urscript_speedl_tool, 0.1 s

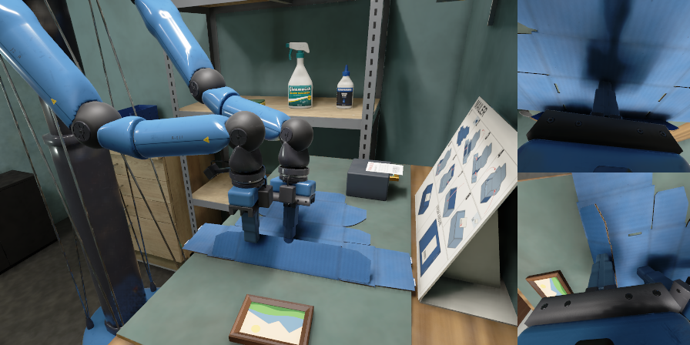R -35 377 555, -1 100 -1, 32 1 95, 0. L 50 414 615, -10 97 -24, 91 -1 -41, 0. Base. Camera 1320, -2 39 92, 100 5 0

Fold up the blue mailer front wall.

speedl(in_tool([-0.001, -0.055, -0.088, -0.01, -0.03, 0.01]), a=5) # right
rq_move(146) # right
speedl(in_tool([0.000, 0.000, 0.000, 0.00, 0.00, 0.00]), a=5) # left
rq_move(254) # left
set_base([0.000, 0.000, 0.00])
